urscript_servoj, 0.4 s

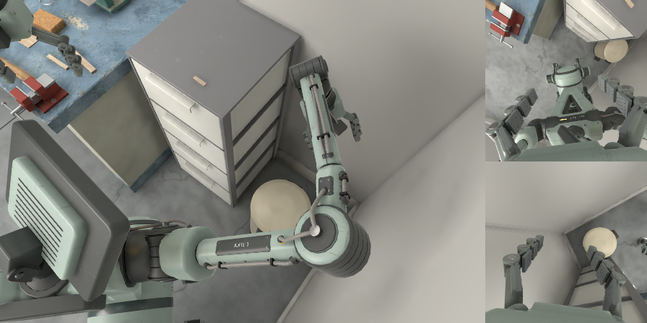R joints 18 130 -25 104 101 -92 -6, 306 -634 911, -23 -41 -88, -9 91 -40, 89. L joints 156 7 -113 70 -26 105 -122, 407 -29 1139, 0 0 -100, 0 -100 0, 116. Torso joints 203. Camera -40 -358 1624, 41 -4 -91, -12 -99 -1
servoj([0.3176, 2.2714, -0.4441, 1.8106, 1.7700, -1.6022, -0.0978]) # right
rq_move(59) # right
servoj([2.7209, 0.1261, -1.9640, 1.2192, -0.4497, 1.8369, -2.1283]) # left
rq_move(0) # left
set_torso([0.203])

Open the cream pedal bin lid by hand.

servoj([0.3407, 2.2283, -0.6776, 2.0165, 1.5195, -1.4160, 0.0622]) # right
servoj([2.7216, 0.1254, -1.9639, 1.2185, -0.4500, 1.8379, -2.1285]) # left
